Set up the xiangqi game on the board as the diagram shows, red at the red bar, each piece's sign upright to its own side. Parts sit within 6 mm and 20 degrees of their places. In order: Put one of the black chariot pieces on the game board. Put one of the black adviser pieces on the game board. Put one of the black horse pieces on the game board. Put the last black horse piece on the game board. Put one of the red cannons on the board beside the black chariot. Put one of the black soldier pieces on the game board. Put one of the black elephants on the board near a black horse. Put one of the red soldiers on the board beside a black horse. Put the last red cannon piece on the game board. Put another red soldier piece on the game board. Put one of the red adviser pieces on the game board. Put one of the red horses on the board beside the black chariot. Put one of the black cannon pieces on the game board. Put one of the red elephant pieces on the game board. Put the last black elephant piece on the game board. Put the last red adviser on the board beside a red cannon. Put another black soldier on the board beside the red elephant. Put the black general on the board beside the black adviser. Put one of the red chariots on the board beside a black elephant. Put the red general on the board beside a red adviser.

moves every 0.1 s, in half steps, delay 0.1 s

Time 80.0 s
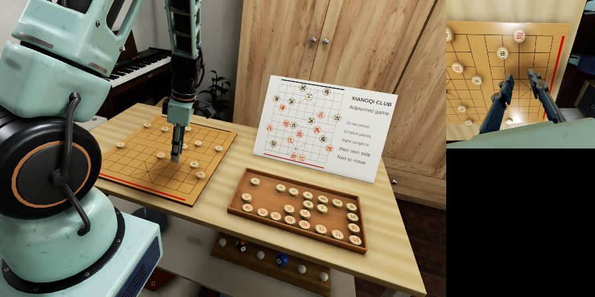C534 R473609406486599502492501400036e481471353

R607500443499530507500
R610500440502530507500
R611500439502532507500
R609502439502532507500
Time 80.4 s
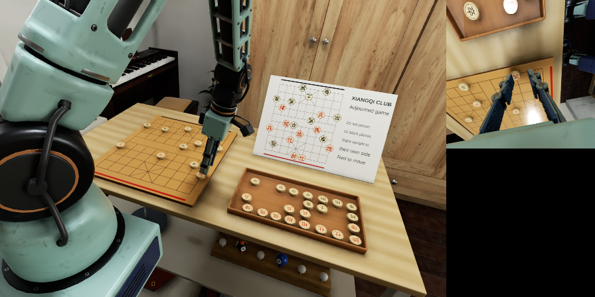C534 R498609393481598507468500405036e494470340

R607504440502532504500
R610502440502532504500
R609502442503532505500e541516454
R610504440503532505500e541518454
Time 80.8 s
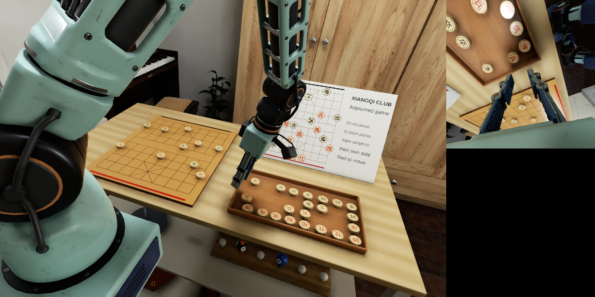C534 R519609381479597513449500414036e505472328

R607506440504530504500e541524454
R610506437504532504500e541528451
R607508437504532504500e539532454
R609510439504532504500e540536455
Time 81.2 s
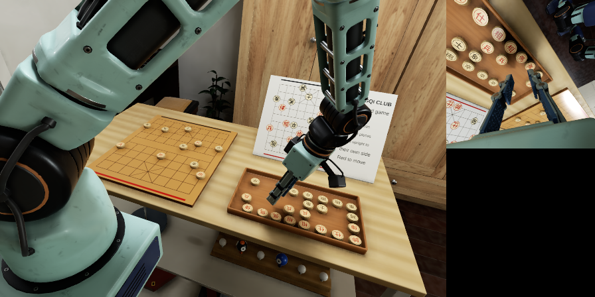C534 R546610366479595522427500431036e514477317

R606514442507532504500e540540458
R592516448506528503500e535538464
R574520456504524501500
R554526470503518500500
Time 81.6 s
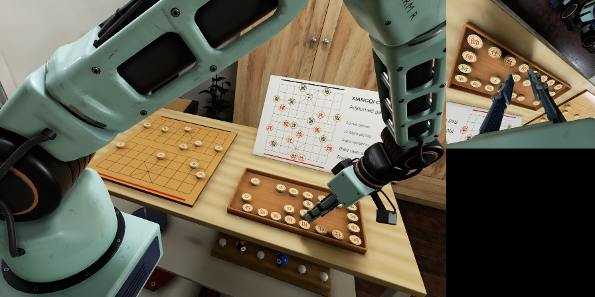C534 R568613355481593531414500449036e523486308

R532528483503510500500
R515518492501506499500
hold
hold
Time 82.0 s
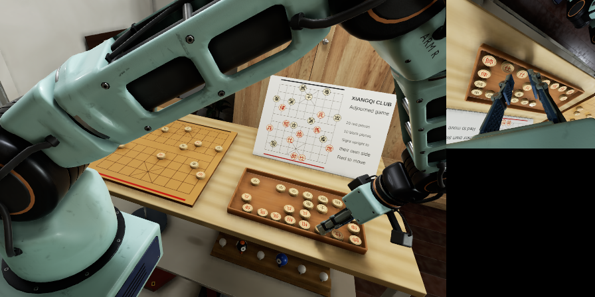C534 R575618351483593534410500456036e527492304

hold
R499508504500500500478
R496514507500498500465
R497510506
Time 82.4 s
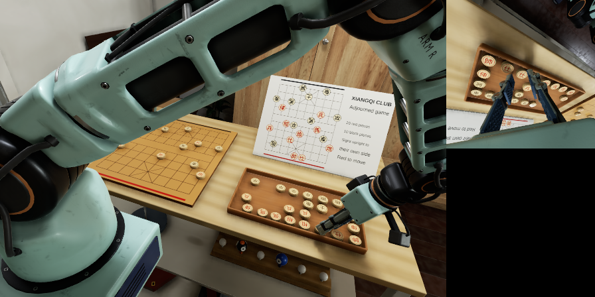C534 R574619351483593534410500456029e527493305

hold
hold
R500502500
R499512501
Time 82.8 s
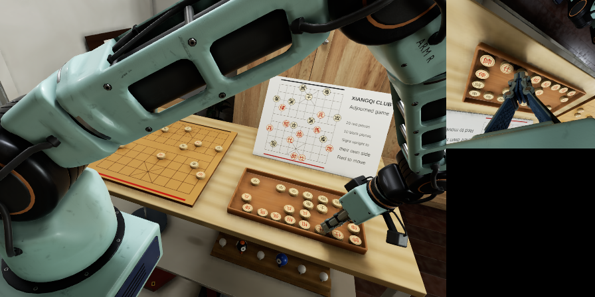C534 R574620352483593534411500455000e528493305

R497520506
R495516512
R492508515
R490508518
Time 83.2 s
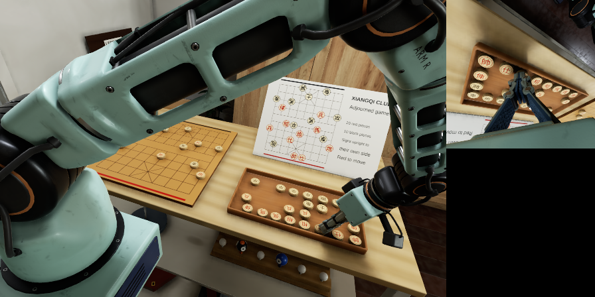C534 R574622353484593533411500455000e529495305

R490508518
R490508518
R490506518
R489492515
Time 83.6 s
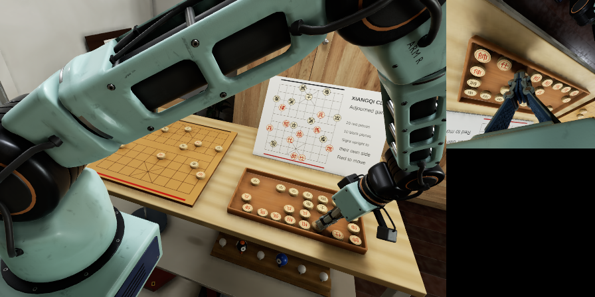C534 R572622356484593533411500455000e528494307

R495480509500498500535
R500480503493484496500
R501490501484464491500
R500498506481450485500
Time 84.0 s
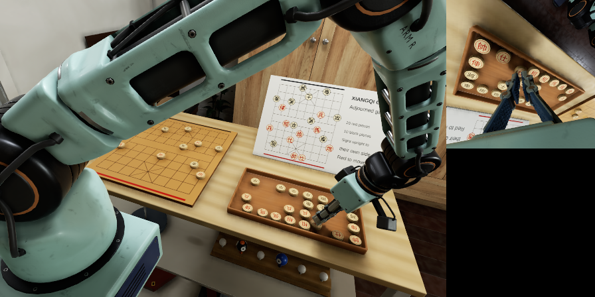C534 R571619358483594528415500447014e527492310

R500498506479444481500
R499498504479440478500
R496500504482440478500
R496500502487448478500
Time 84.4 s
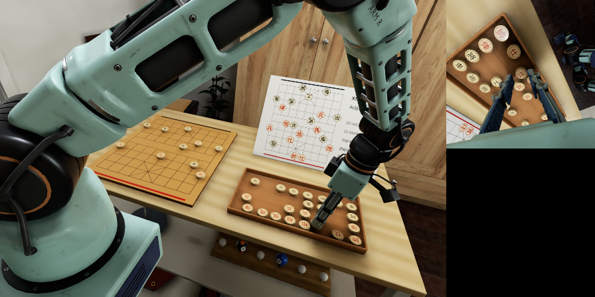C534 R571619359489599507445500416035e524490320

R497500500490458481500
R499500501494478489500
R500500503498494496500
R500500500
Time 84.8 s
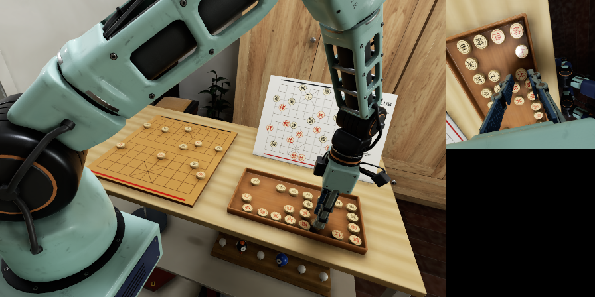C534 R570619359500600500468500405035e519486326

hold
hold
R499506499
R500514497
R500522497
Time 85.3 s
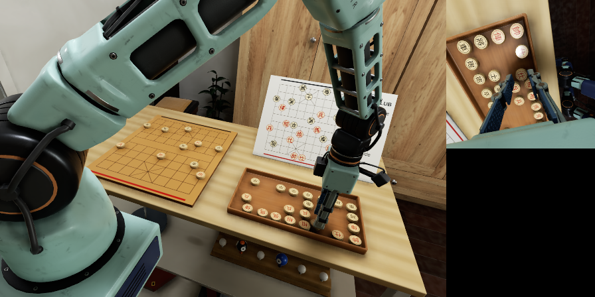C534 R570619359500600500468500405035e519486326

R499526499500500500465
R500518500
R500508500
hold
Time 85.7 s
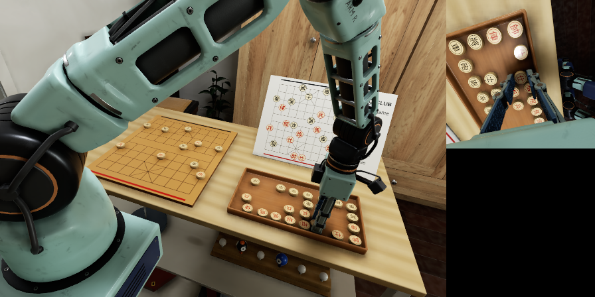C534 R570624359500600500468500405030e521489326

R500504500
hold
hold
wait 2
R500482500
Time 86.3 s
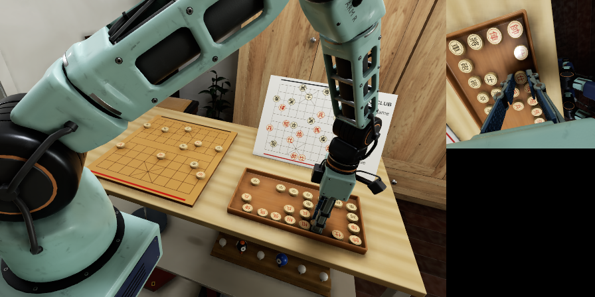C534 R570624359500600500468500405029e521489326

R497462500500502500500
R482452505500514500500
R460456512499532501500
R433468521499550501500
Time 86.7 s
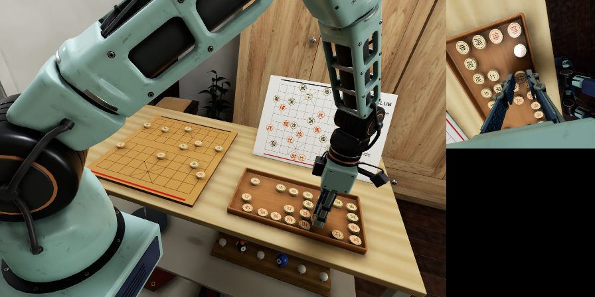C534 R569617359500600501463501407029e518484326

R412478526500562500500
R401486529500572500500
R398490530499578501500
R397494531499582501500
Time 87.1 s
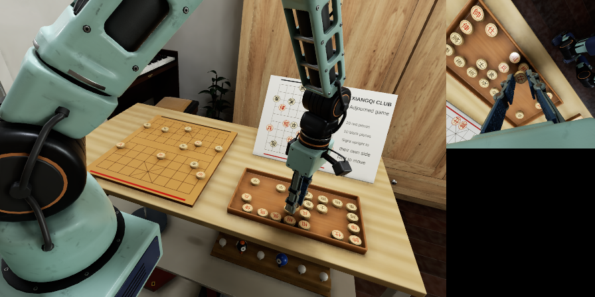C534 R551612364501600501426501433029e505474332

R397494531499580501500
R394496531500580503500
R394498531501582501500
R397500531500582500500
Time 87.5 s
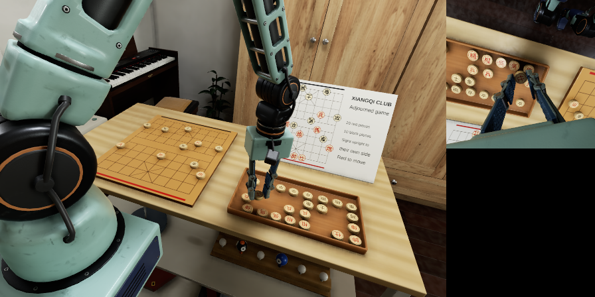C534 R527610371500600500401500488029e489467341

R395500530499582501500
R394500531499582501500e418492531
R397500531500580500500e417494527
R394502531500580500500e419496524
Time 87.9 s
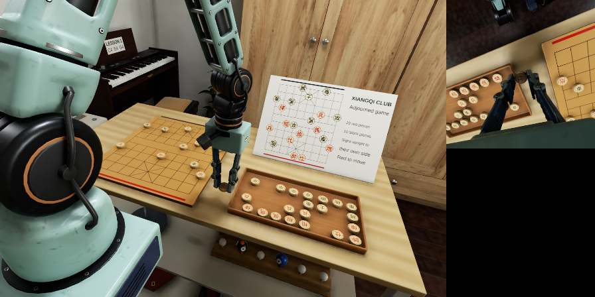C534 R504610377501600500413501548029e472465348

R397504531501580501500e422498518
R398506530501580501500
R395506530501580501500
R394510531500580500500
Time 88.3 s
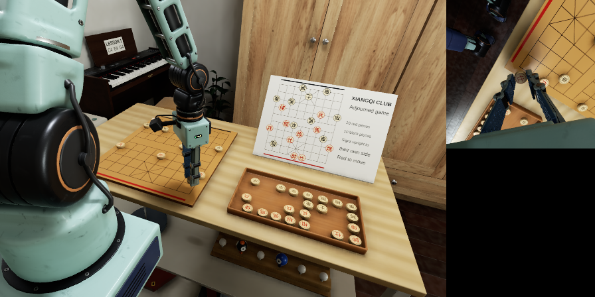C534 R481611384500600500457500590029e453464352

R397514531500580500500
R414520527501570501500
R432524522501558501500
R453528514501544501500
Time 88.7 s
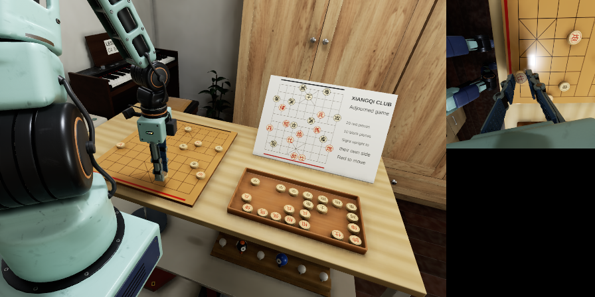C534 R459614390501600499514501599029e435468355

R473532506501530501500
R492528503501514501500
R499522501501504501510
R500512500500500500507
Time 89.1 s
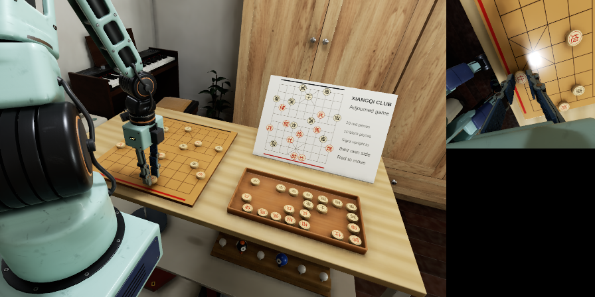C534 R452621392500600500538500593029e430473360

hold
hold
R500500500
hold
hold
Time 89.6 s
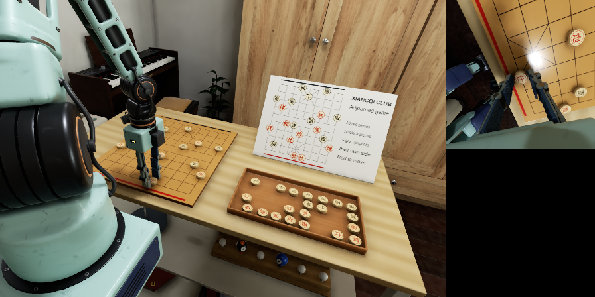C534 R452622392500600500538500593036e430474361

R500478500
R503458500500498500500
R519450493500488497500
R542454486498478496500
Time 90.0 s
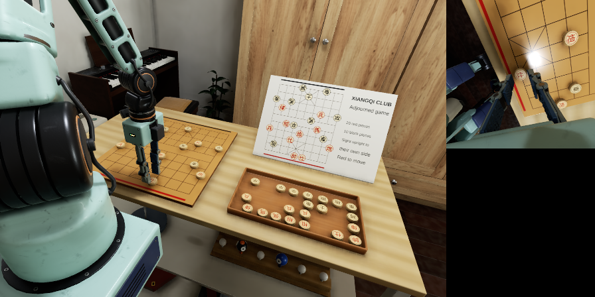C534 R453616392500600500536500593036e429471357

R568466475497464492500
R593480465497454489500
R604488462498448487500
R608492460499444486500
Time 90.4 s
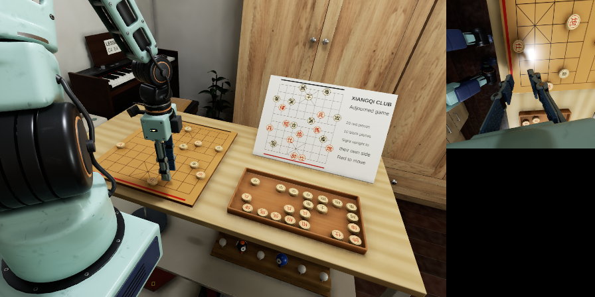C534 R470610386507600500507500600036e435465351

R610496459499444486500
R607498459501444487500
R596500462502450489500
R582500466504458490500
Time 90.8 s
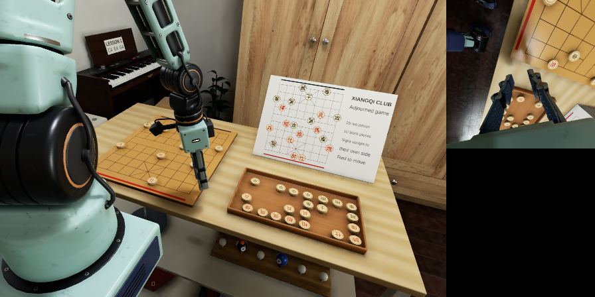C534 R494609377515599506464500593036e452462348

R571502472504462490500
R567502474505466491500
R562502475504470493500
R558502477504472496500
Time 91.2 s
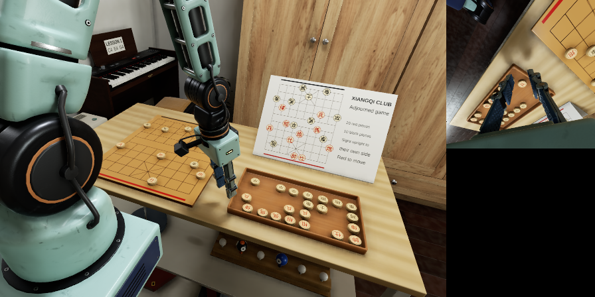C534 R510609371519597515440500580036e470460340

R558504477504470496500
R558506477505470494500
R560506478507470495500
R560506478505472497500
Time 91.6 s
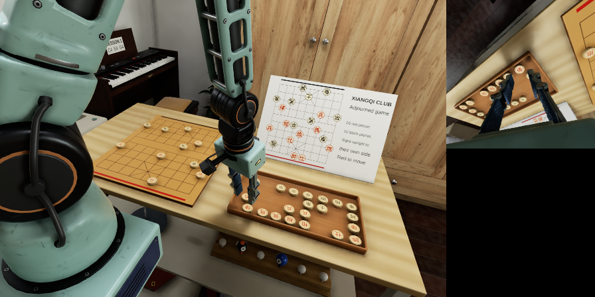C534 R522610367519596522423500564036e486461329

R562508475507470495500
R567516474508466497500
R564522474508466497500
R548530479508474497500
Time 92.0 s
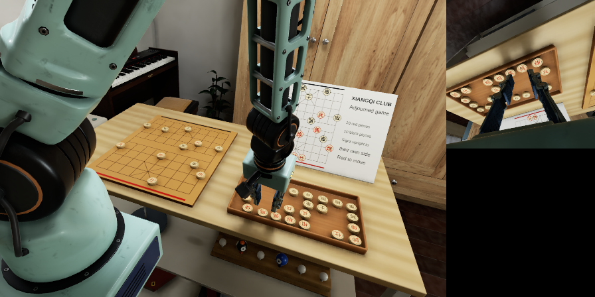C534 R536613361514594531410500543036e502467312

R528530487505482497500
R511518497
hold
hold
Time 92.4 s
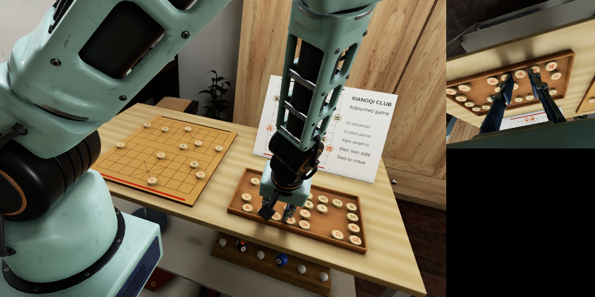C534 R542618359512593535405500532036e513475300

R500500497
R501504499500500500477
R503512500
R503516503500500500465
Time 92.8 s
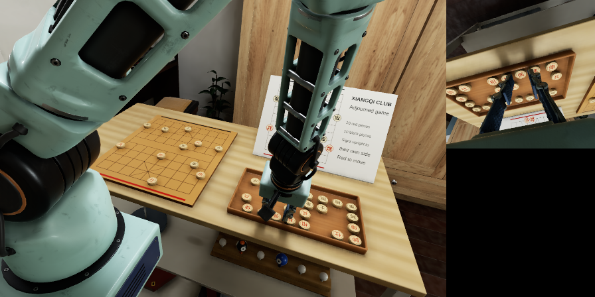C534 R542618359512593535405500532033e513475300

R503510503
hold
hold
R499504501
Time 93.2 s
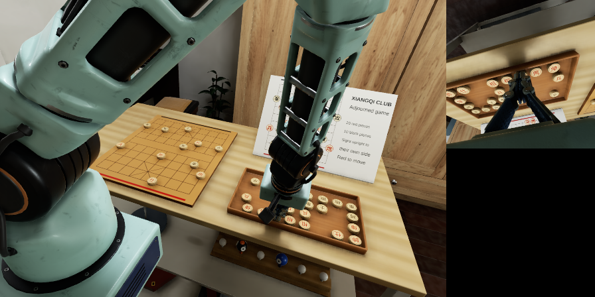C534 R542620360512593535405500532000e515477301

R500514503
R502520507
R503514511
R505506515
